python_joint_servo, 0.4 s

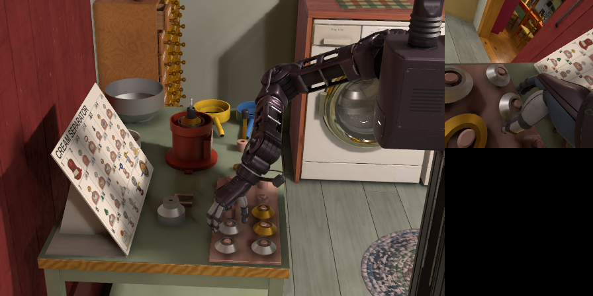R joints 64 25 -100 106 25 -60 70, 452 41 25, 1 0 -100, 86 50 1, 67, tips 12 -1 105, 20 79 106, 5 79 105, -9 34 55, -18 33 50. Torso joints 640. Base. Camera 418 1341 892, 4 -89 -45, -100 -5 2
arm.servo_j([1.125, 0.439, -1.749, 1.852, 0.439, -1.044, 1.220])
arm.gripper.move(0.067)
arm.move_thumb(0.012, -0.001, 0.105)
arm.move_index(0.020, 0.079, 0.106)
arm.move_middle(0.005, 0.079, 0.105)
arm.move_ring(-0.009, 0.034, 0.055)
arm.move_little(-0.018, 0.033, 0.050)
torso.move(0.640)
base.move(0.000, 0.000, 0.000)

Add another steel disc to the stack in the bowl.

arm.servo_j([1.107, 0.435, -1.752, 1.832, 0.420, -1.029, 1.220])
arm.gripper.move(0.064)
arm.move_thumb(0.012, 0.004, 0.105)
arm.move_index(0.020, 0.075, 0.106)
arm.move_middle(0.005, 0.077, 0.105)
